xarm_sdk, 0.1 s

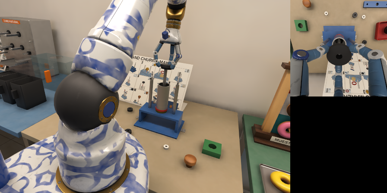R 560 -4 310, -18 0 -98, 50 86 -9, 52, tips 0 -33 146, 30 17 146, -30 17 146. Base. Camera -162 -204 511, 83 34 -44, 40 -91 5
arm.set_servo_cartesian([559.9, -4.0, 310.4, -174.7, -8.7, 148.9])
arm.set_gripper_position(311)
arm.move_thumb(0.0, -32.7, 146.0)
arm.move_index(30.1, 17.5, 146.0)
arm.move_middle(-29.8, 17.4, 146.2)
base.move(0.0, 0.0, 0.0)

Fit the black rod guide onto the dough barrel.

arm.set_servo_cartesian([558.2, -2.9, 308.1, -175.0, -8.1, 148.9])
arm.set_gripper_position(224)
arm.move_thumb(0.0, -22.4, 142.8)
arm.move_index(16.9, 10.2, 141.7)
arm.move_middle(-16.7, 9.7, 141.8)
base.move(0.1, 0.0, 0.0)
